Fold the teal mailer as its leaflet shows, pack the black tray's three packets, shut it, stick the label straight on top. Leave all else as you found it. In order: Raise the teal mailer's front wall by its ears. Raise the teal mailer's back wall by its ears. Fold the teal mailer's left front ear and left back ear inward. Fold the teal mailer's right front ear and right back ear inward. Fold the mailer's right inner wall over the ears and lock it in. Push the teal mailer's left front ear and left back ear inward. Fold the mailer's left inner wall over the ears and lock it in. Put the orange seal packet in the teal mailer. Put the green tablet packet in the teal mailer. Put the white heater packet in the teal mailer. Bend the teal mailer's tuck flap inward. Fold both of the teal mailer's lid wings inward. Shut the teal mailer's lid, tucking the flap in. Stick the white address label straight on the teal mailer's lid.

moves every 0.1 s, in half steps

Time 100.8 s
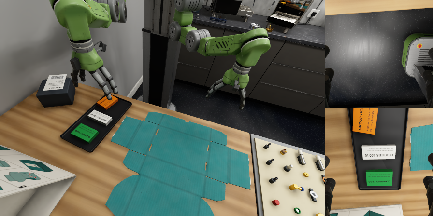C547 R444596359500600500592500460126t518426647i518574647m482574647r482426647e444551434 L578613372500600500408500540126t518574647i518426647m482426647r482574647e549578438

R499498504 L499498504
R499492504 L499492504
R499480504e501482498 L499480502e501482496
R499464504e501466498 L499462502e501466496
R499450504e501454498 L499448504e501454496
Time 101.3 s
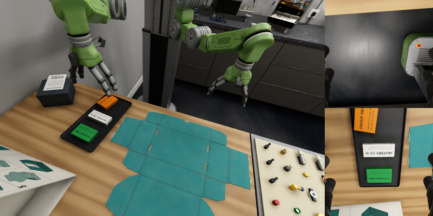C547 R444592358500600500592500460126t518426647i518574647m482574647r482426647e444547434 L578609372500600500408500540126t518574647i518426647m482426647r482574647e549574438

R498448506e499452497 L499448504e501454498
R498452506e501454498 L499452504e501456496
R499456504e501454498 L499454504e501456498
R499458504e501458498 L499458502e501460498
R499470504e500468500 L499472502e499470497
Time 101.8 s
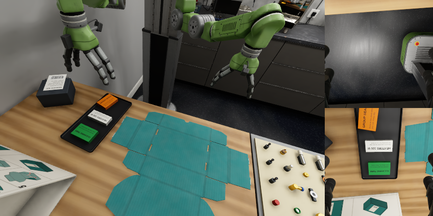C547 R444579359500600500592500460126t518426647i518574647m482574647r482426647e444535434 L578596372500600500408500540126t518574647i518426647m482426647r482574647e549562438

Le501488498
L497496503
hold
hold
Re500498500 Le499500497
hold
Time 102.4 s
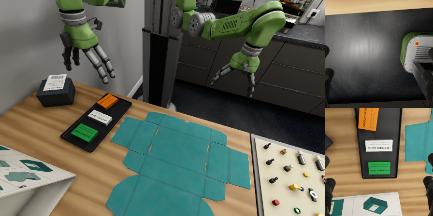C547 R444578359500600500592500460126t518426647i518574647m482574647r482426647e444533434 L578595372500600500408500540126t518574647i518426647m482426647r482574647e549560438

hold
B500501500
B501505501
B503512502
B505520503
B507527503
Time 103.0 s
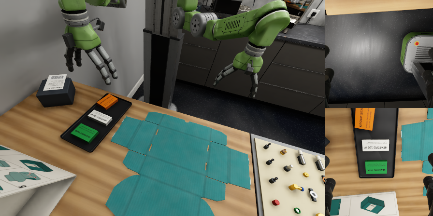C547 R447578356500600500592500460126t518426647i518574647m482574647r482426647e448533431 L582594370500600500408500539126t518574647i518426647m482426647r482574647e553560435

B508534505
B510540506
B511546507
B512550507
B512554507
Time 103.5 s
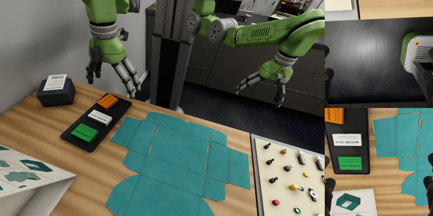C547 R467578343500600500593500462126t518426647i518574647m482574647r482426647e468533416 L601595359500600500407500538126t518574647i518426647m482426647r482574647e573560423

B513556508
B514558508
B514559508
B514560508
L499498504 B513558508
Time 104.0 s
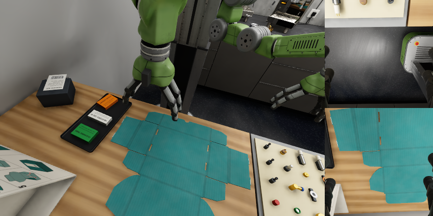C547 R500578321500600500594500465126t518426647i518574647m482574647r482426647e496533397 L634595342500600500406500535126t518574647i518426647m482426647r482574647e601560406

B513555508
B512552508
B512548507
B510543506
B509537505
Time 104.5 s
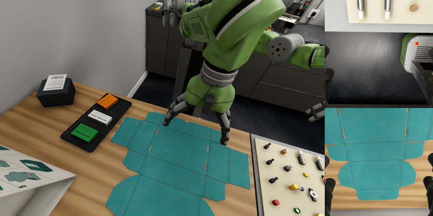C547 R528578305500600500595500468126t518426647i518574647m482574647r482426647e521533380 L661595329500600500405500532126t518574647i518426647m482426647r482574647e625560393

B507531504
B506524503
B504516503
B502509502
hold
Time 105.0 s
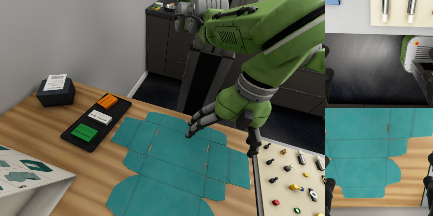C547 R540578298500600500595500469126t518426647i518574647m482574647r482426647e532533374 L672595324500600500405500531126t518574647i518426647m482426647r482574647e636560388

hold
hold
hold
hold
hold
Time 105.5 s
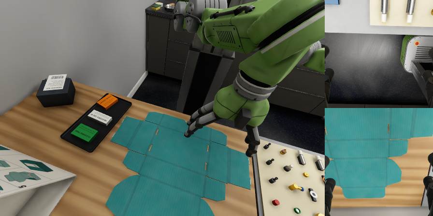C547 R539578299500600500595500469126t518426647i518574647m482574647r482426647e532533374 L672595324500600500405500531126t518574647i518426647m482426647r482574647e636560387

hold
hold
hold
R459494489491480510500t500503500i500498500m500498500r500502500 L515494507502538488500t500497500i500503500m500503500r500497500
R422490476481462521500t500508500i500492500m500492500r500508500 L533492508505576478500t500492500i500509500m500509500r500491500
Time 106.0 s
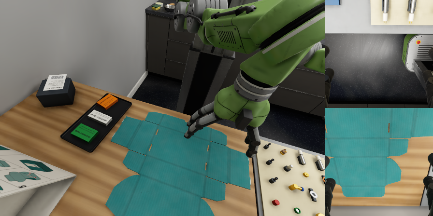C547 R537578297497600498596502474126t518427647i518573647m482573647r482427647e532533374 L674595325503600500409503540126t518573647i518427647m482427647r482573647e636560388

R405486475477454528500t500512500i500488500m500488500r500512500 L539490502508592473500t500488500i500512500m500512500r500488500
R403486482476454530500t500510500i500489500m500489500r500511500 L538488493509594471500t500489500i500511500m500511500r500489500
R402486491477454535500t500508500i500489500m500489500r500511500 L538490485512594468500t500492500i500511500m500511500r500489500
R401488501478454537500t500506500i500489500m500489500r500511500 L540492479513594466500t500494500i500511500m500511500r500489500
R404494506479456542500t500505500i500489500m500489500r500511500 L539496470514594462500t500495500i500511500m500511500r500489500
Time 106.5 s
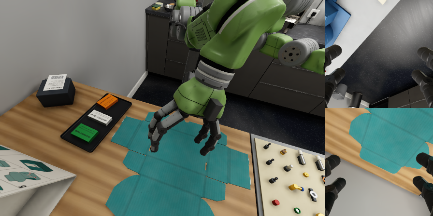C547 R510574292476593472595529513098t518442647i518556647m482556647r482444647e525544382 L685593321529596496474512596098t518558647i518444647m482444647r482556647e634561388

R405502510478456545500t500505500i500489500m500489500r500511500 L537500461515594459500t500495500i500511500m500511500r500489500
R406506513478456550500t500507500i500489500m500489500r500511500 L533504449514596454500t500493500i500511500m500511500r500489500
R409506516477458554500t500508500i500489500m500489500r500511500 L527502439514596450500t500492500i500511500m500511500r500489500
R414502515475460559500t500509500i500489500m500489500r500511500 L518500428514594442500t500491500i500512500m500512500r500488500
R418498514474462563500t500509500i500488500m500488500r500512500 L510494419514592435500t500491500i500512500m500512500r500488500
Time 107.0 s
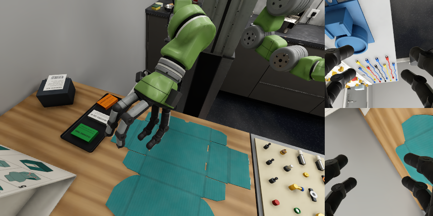C547 R488575293457571444566567535074t518451647i518541647m482541647r482459647e520566400 L694593308552582475552493585074t518549647i518459647m482459647r482541647e631570390

R426486515474464569500t500509500i500488500m500488500r500512500e490572581 L498482411511590430500t500491500i500512500m500512500r500488500
R435476515472466575500t500508500i500489500m500489500r500511500 L489468407507586423500t500492500i500506500m500507500r500493500
R445456516471472579500t500511500i500494500m500494500r500506500 L482446411502574413500t500489500i500506500m500506500r500494500
R453440517468478582500t500512499i500496499m500496499r500504499 L476424417496562405500t500488500i500504500m500504500r500496500
R468426515465480579500t500502499i500497499m500497499r500503499 L455404423484552409500t500498499i500505499m500505499r500495499
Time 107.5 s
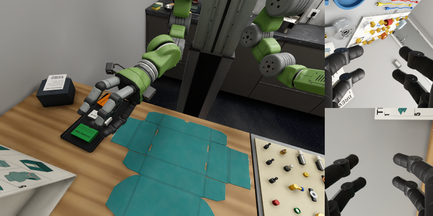C547 R469563297447514417490597523043t518468647i518527647m482527647r482473647e518583419 L692581280564536432567431527044t518532647i518472647m482473647r482527647e628579393

R483416516464482577500t500506498i500488497m500488497r500512497 L432388429472548416500t500491497i500517495m500517495r500483495
R502406520462482576500t500502500i500499500m500499500r500501500 L401374440462546419500t500495500i500501500m500501500r500499500
R518400524463480579500t500504501i500502501m500502501r500498501 L376368453460548419500t500492499i500507498m500507498r500493498e492536498
R534404533467480580500t500503501e487476515 L351370473458548420500t500499501i500493502m500492502r500508502e492522498
R550414543471480581500t500504499i500494498m500494498r500506498 L334376495456548419500i500495501
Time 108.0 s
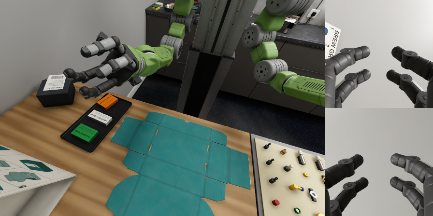C547 R470539301469461414432573492035t518472647i518524646m482524646r482476646e516583426 L668550265538478410521407532027t518524646i518481645m482481645r482519645e625586393

R567444542478480583500t500502500i500501500m500501500r500499500 L316404514459546416500
R571466541482482584500 L311426529462542413500
R563496532489488576500e486502498 L339464534469532419500
R550518522495494563500e490500499 L377494533476520430500
R543526517497496558500e490500499 L396508531478514435500
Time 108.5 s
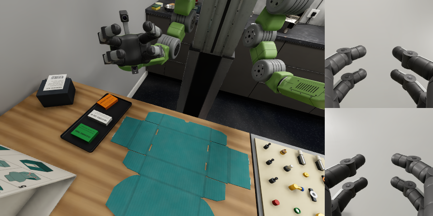C547 R488529311517443420404507474034t518475647i518525647m482525647r482475647e513584427 L622531270477444420471426560034t518525646i518475646m482475646r482525646e623587394

R541528517497496556500 L402512532478512435500
R536536520498496554500 L407522536477510434500
R533546521500498554500 L412536540472508435500
R531550520499498556500 L415542543470506434500
R529552520499498556500 L417542543470506434500
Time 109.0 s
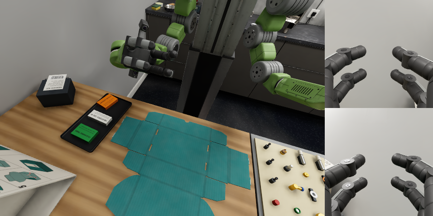C547 R500541316547460421415454473034t518475647i518525647m482525647r482475647e512586429 L594538281438455436442473577034t518525646i518475646m482475646r482525646e623589394

R524556522499496552500 L428550544469508438500
R519562527499494550500 L437558547468512440500
R517566526501494551500 L441564549468512442500
R517564526501494551500 L443564547470512442500
R512566529500492548500 L454566548469514446500
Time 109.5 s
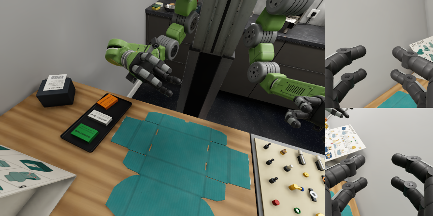C547 R506558323562486423446421470034t518475647i518525647m482525647r482475647e511587431 L576555293415479452448528581034t518525646i518475646m482475646r482525646e621591397

R506566533500492546500 L464568548468516448500
R503566532501492544500 L471570547467516450500
R502570534502490547500 L471574552464518447500
R496592547503484558500 L475596566455528436500
R487614563504480568500 L482620578443538426500
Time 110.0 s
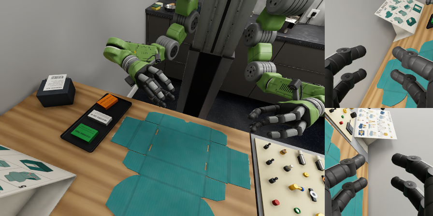C547 R507580332568517429490406467034t518475647i518525647m482525647r482475647e512589433 L567577308406512469487572568034t518525646i518475646m482475646r482525646e620593400

R476618572505474571500 L498624581438546424500
R468612576507472571500 L514620578439552427500
R462600576507470565500 L529610570444556432500
R457592579508468561500 L539602562449560436500
R450582579511466558500 L549590551452564439500
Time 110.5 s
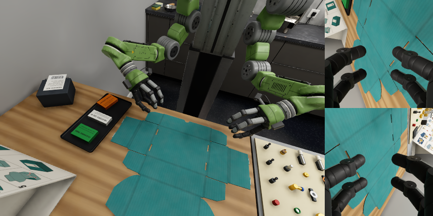C547 R497610353560561448553421469034t518475647i518525647m482525647r482475647e513591438 L572609328420559491559580510034t518525646i518475646m482475646r482526646e619596406

R450570574512466550500 L552576541458564447500
R467540546509478530500 L537544524475542467500
R488514517505490512500
L501500503
Re503486503 Le501472504
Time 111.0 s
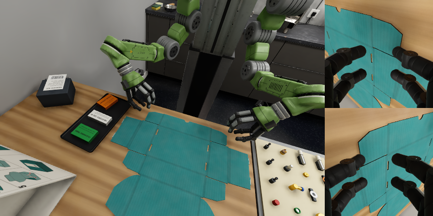C547 R490620363551577461574438475034t518475647i518525647m482525647r482475647e513591438 L580620333436577499575562474034t518525646i518475646m482475646r482526646e619596407

hold
hold
L501500503500500500500
hold
hold
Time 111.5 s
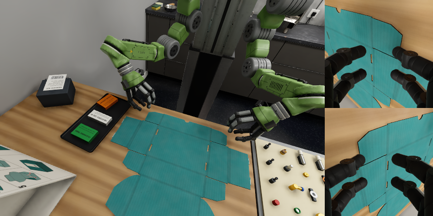C547 R490620363551577461575438475034t518475647i518525647m482525647r482475647e513590438 L580620333436577500575562475034t518525646i518475646m482475646r482526646e619593408

R503514499502498492500 L498514499505504504500
R506530495502494486500 L498530499512508510500
R506538494503492482500 L497540497515508513500
R506536494505492483500 L497538497515508511500
R505528497504494489500 L496530501
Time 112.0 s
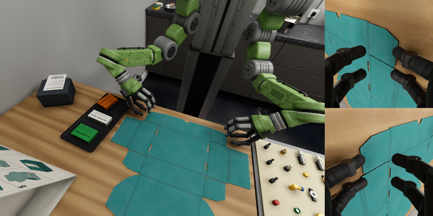C547 R491627362562571467568430477034t518475647i518525647m482525647r482475647e509590435 L579627333431571511568570477034t518525646i518475646m482475646r482526646e619593402

R506520500 L497520503
R508510502 L496510507500500500500
R512502502 L491502508
R515500498 L489500507t500502501
R514498496t500498500 L488500505
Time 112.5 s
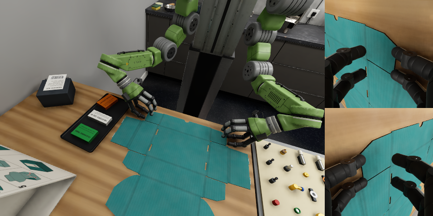C547 R494630361563570468567429477034t518475646i518525647m482525647r482475647e510591434 L577630334431571513568570477033t518524646i518475646m482475646r482526646e619594402

R509494497 L491494503t500502501
R507488498 L491488503
R507480498t500503500 L491480503
R511470497 L490470505
R520458496t500506499 L485460508t500495499
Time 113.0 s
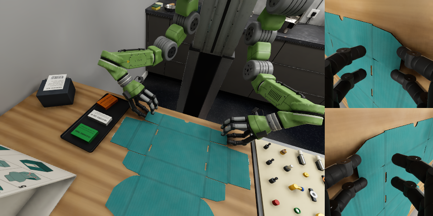C547 R495626360563571468568430477040t518469647i518525647m482525647r482475647e510590434 L575626334431572513568569477041t518532648i518475646m482475646r482526646e619593402

R529454494t500508499 L476454511t500492499
R538456491t500510499 L464456514t500489498
R543466488t500512499 L457464516t500487498
R542482488t500511499 L457478516t500486498
R530490492499502496500 L466490515t501492500
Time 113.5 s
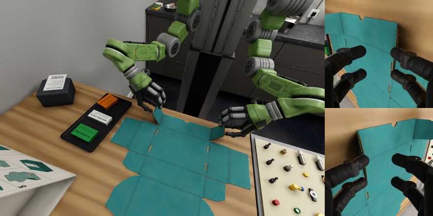C547 R503615358562572468568431477027t518482645i518525647m482525647r482475647e513586435 L568615336432572512569569477028t518519644i518475646m482475646r482526646e618590402

R506478506501502503500t501497501 L495480511500498500500t501500501
R481470519501500509500t501495502 L524472505496498492500t501504502
R456498526501500509500t500494501 L552496495496500492500t500506501
R439540527t500495501 L567538485t500506501
R443574520497500495500 L558574482503500505500
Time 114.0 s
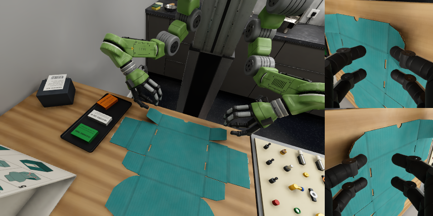C547 R496616362559575469571434476033t519477647i518525647m482525647r482475647e511585435 L576616336434575511571566476032t519523646i518475646m482475646r482526646e619589403

R458582512495500488500t500498500 L540584485503500511500
R479556508 L521556492503500509500t500501500
R494520505499500497500
R501500504 L503500505
hold
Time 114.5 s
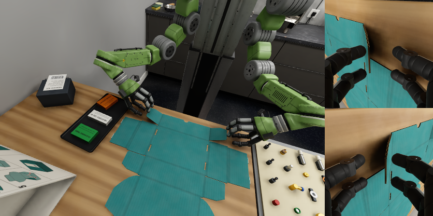C547 R490627363563570467567429478035t519475647i518525647m482525647r482475647e508589435 L581627333430570513567571478034t519525646i518475646m482475646r482526646e620592402

R503498503t500503500i500497500m500497500r500503500 L499500504t500498500i500502500m500502500r500497500
R510508495t500505500i500495500m500495500r500505500 L483506507498498499500t500496500i500504500m500505500r500495500
R521516488500498500500r500505500 L465514512499496502500t500496500i500504500
R538516487497498495500t500505500i500495500m500495500r500505500 L454518521502498507500t500496500i500504500m500505500r500495500
R549514492497500491500t500505500i500495500m500495500r500505500 L452514527503500509500t500496500i500504500m500505500r500495500
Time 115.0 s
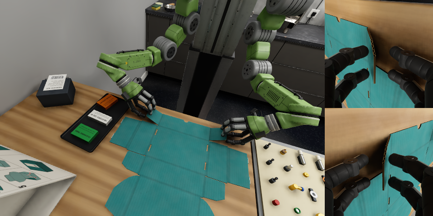C547 R494630361564569468566428479025t519480647i518520647m482520647r482480647e510591435 L575630336429569512566572479026t519521646i518479646m482479646r482521646e619594405

R536508499498500493500t500505500i500495500m500495500r500505500 L469508520502500507500t500496500i500504500r500495500
Rt500505500i500495500m500495500r500505500 L491502510t500496500i500504500m500505500r500495500
R502498501t500505500i500495500m500495500r500505500 Lt500496500i500504500m500505500r500496500
Rt500505500i500495500m500495500r500505500 Lt500496500i500504500r500495500
Rt500505500i500495500m500495500r500505500 Lt500496500i500504500m500505500r500495500
